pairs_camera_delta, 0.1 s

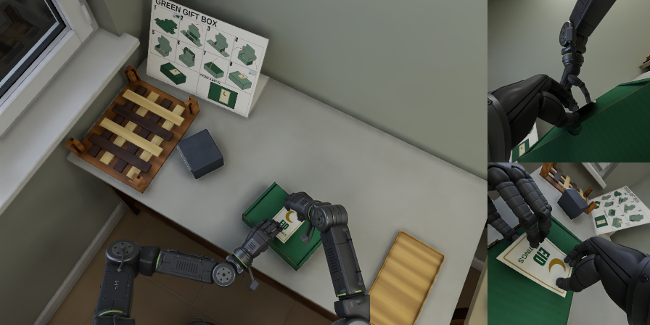R 155 154 1264, 2 39 92, -66 -69 31, 31, tips 13 17 105, 18 60 105, 4 61 105, -11 63 102, -23 64 92. L 100 205 1232, 64 -30 70, -33 71 61, 17, tips 12 -23 105, 17 -52 105, 3 -52 105, -10 -53 102, -23 -55 92. Base. Camera 1316, 0 -38 -93

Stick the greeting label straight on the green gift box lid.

R: position x=+1 y=+3 z=+6 rotation rx=-0.7 ry=+0.3 rz=-0.1 grip=+5 thumb thumb_x=+0 thumb_y=+1 thumb_z=+0 index index_x=+1 index_y=+5 index_z=+1 middle middle_x=+0 middle_y=+4 middle_z=+2 little little_x=+0 little_y=+0 little_z=+0 | L: position x=+0 y=+0 z=+0 rotation rx=-0.1 ry=+0.0 rz=+0.0 grip=-2 thumb thumb_x=+1 thumb_y=-2 thumb_z=+0 index index_x=+0 index_y=+0 index_z=+0 middle middle_x=+0 middle_y=+0 middle_z=+0 ring ring_x=+0 ring_y=+0 ring_z=+0 little little_x=+0 little_y=+0 little_z=+0 | base forward=+0 left=+0 turn_left=+0.0
